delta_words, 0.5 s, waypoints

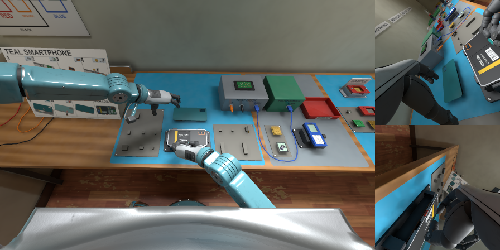R -6 531 254, -2 60 80, -100 -2 -1, 11, tips 17 28 106, 18 64 108, 7 44 67. L -89 486 383, 7 97 23, -94 14 -32, 88, tips 15 5 125, 21 -98 126, 4 -98 125. Base. Head 0 58. Camera 587, 0 85 53, 100 0 0

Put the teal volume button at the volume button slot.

R left 30 down 21 near 12 tipaway 1 close 3t500501499i500497499m500500499 L right 0t500500500i500500500m500500500 B500500500 E500499
